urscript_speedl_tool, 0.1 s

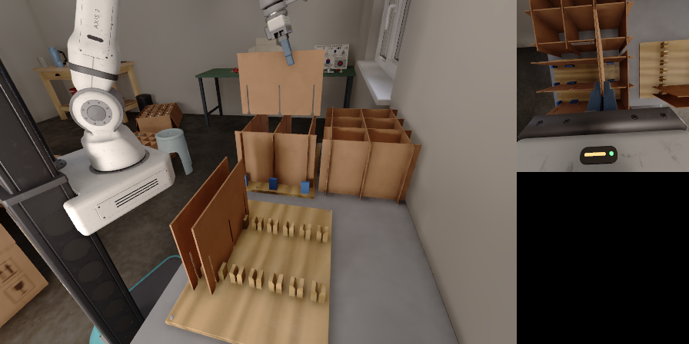R 95 96 823, 31 95 -8, -25 0 -97, 3. Base. Camera 502, -3 52 86, 100 6 0

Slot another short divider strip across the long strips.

speedl(in_tool([-0.004, -0.052, 0.019, 0.00, -0.04, 0.03]), a=5)
rq_move(255)
set_base([0.000, 0.000, 0.00])
